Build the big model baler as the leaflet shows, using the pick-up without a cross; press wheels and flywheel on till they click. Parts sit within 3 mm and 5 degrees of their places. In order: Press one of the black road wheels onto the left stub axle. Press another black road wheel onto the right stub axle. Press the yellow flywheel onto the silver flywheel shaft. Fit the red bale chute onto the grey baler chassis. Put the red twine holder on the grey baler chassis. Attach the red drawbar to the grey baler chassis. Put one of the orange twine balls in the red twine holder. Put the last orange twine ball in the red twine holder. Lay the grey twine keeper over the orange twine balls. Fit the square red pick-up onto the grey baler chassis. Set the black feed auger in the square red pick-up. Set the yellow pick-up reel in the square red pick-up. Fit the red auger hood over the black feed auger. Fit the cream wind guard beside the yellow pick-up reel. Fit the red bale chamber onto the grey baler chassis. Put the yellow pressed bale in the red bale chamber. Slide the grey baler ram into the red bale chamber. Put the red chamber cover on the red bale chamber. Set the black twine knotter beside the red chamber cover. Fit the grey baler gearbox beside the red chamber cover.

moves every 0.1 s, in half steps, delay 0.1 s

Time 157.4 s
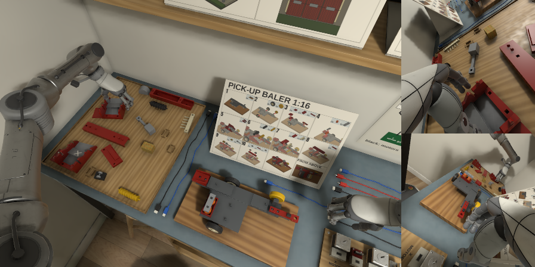C557 R597677289499600500409499541039t514523634i525579635m506579635r489579631e605635197 L406702420488599503403488522079t511497634i526401636m507402636r489457571e384624345

Lt498510500i500491500m500490500
Lt499508500i500492500m500492500
hold
L501494496
L501488496
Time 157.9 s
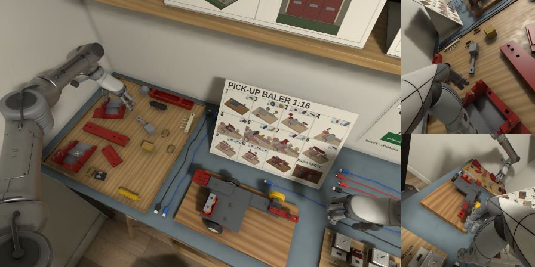C557 R597677289499600500409499541039t514523634i525579635m506579635r489579631e605635197 L406702420488599503403488522101t509508634i526391636m507390636r489457571e384624345

L500476494
L500462494
L500450494
L500444497
L501448496
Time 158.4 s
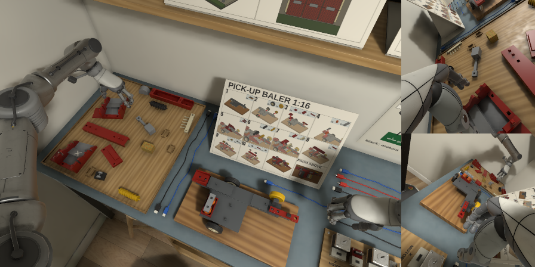C557 R597677289499600500409499541039t514523634i525579635m506579635r489579631e605635197 L406694420488599503403488522101t509508634i526392636m507390636r489457571e381619344

L501460496
L501474496
hold
L500494497
hold
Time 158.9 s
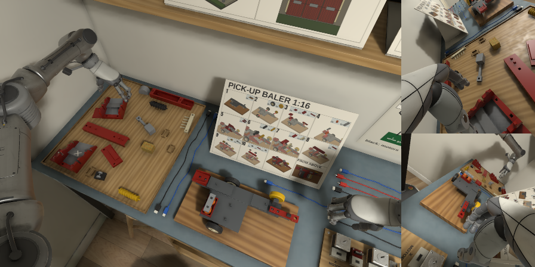C557 R597677289499600500409499541039t514523634i525579635m506579635r489579631e605635197 L406687420488599503403488522101t509508634i526392636m507390636r489457571e380616344

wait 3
L499496496
hold
L499496496
L500496494
hold
hold
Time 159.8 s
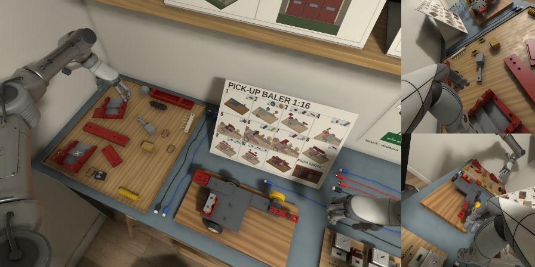C557 R597677289499600500409499541039t514523634i525579635m506579635r489579631e605635197 L406687420488599503403488522101t509508634i526392636m507390636r489457571e379616343

L492508486509494494500
L478524472520486486500
L466538457528482480500e394474438
L466546454530480479500e411472438
L476546464523484483500e448484461
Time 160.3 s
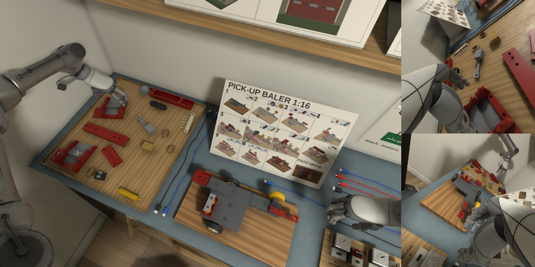C557 R597677289499600500409499541039t514523634i525579635m506579635r489579631e605635197 L400694414498598519401496510101t509508634i526392636m507390636r489457571e361611332

L489540480513490490500t500499500i500497499e478502483
L497530491t501496500i500500499m500503500
L500518494t501493500i500504499m500507500
L499506496t501491500i500501500m500510500
L499500496t500490502m500503500
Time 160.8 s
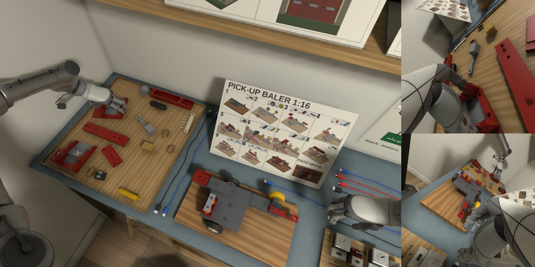C557 R597677290499600500409499541039t514523634i525579635m506579635r489579631e605635197 L399702412501597524400500505090t510502634i525395636m507396636r489457571e357611330

L500500497t500474502i499508502m500509500r500500497
Lt502457498i499519503m500519499
Lt502455496i499521503m500522498r500500497
Lt502454494i499522502m499524497r500500497
L501502496t502454494r500500497
Lt502454494r500500497
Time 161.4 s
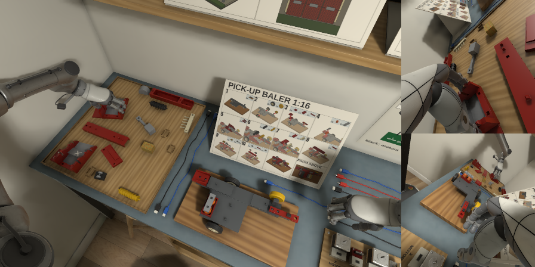C557 R597677289499600500409499541039t514523634i525579635m506579635r489579631e605635197 L399702412501597524400499505085t510499635i526396637m506397635r489456566e357612330

L501500496t502454494i499519502m500523498r500499497
L507490490500504500500t502454494r500499497
L517478480500508500500t502454494r500499497
L536464465501516499500t502454494
L557458447501524499500t502454494i498520502r500499498
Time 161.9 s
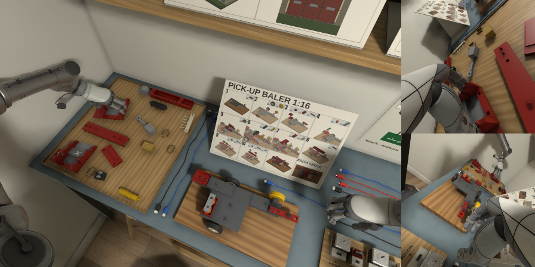C557 R597677290499600500409499541039t514523634i525579635m506579635r489579631e605635197 L403699409502597524401500511085t511498635i526396637m507397635r489455562e356609328

L573460431500532500500t502454494
L581464423500536500500t502454494r500498499
L584466423500538500500t502454494
L585468421499538499500t501454494
L585468421499540499500t501454494e513494510
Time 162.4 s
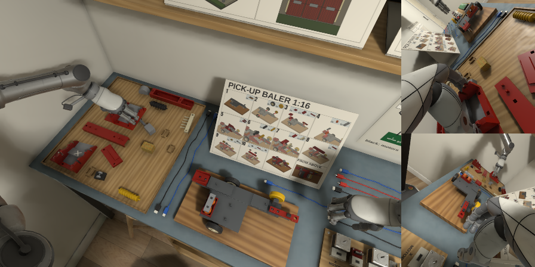C557 R597677289499600500409499541039t514523634i525579635m506579635r489579631e605635197 L423690390509597523409499541085t511498635i526396637m507397635r489453560e354603326

L585470421499540499500t501454494e517498514
L587470420499538499500t501454494e520500517
L587470420497538500500t501454494e524506521
L587470420500538500500t501454494e529512527
L587474420500540500500t501454494
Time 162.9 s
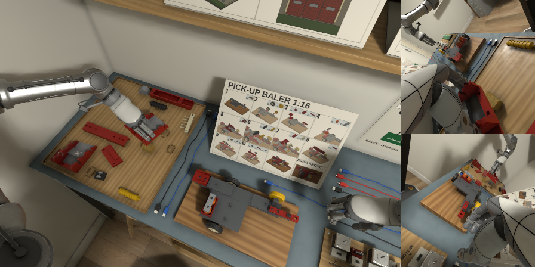C557 R597677289499600500409499541039t514523634i525579635m506579635r489579631e605635197 L445683370516597518428499569085t511498635i526396637m507397635r489453560e359602329

L585472421499538499500t501454494
L585472421499538499500t501455494
L585472421499538499500t501455494
L585472421500540500500t501455494
L585472421500538500500t501454494e572524544
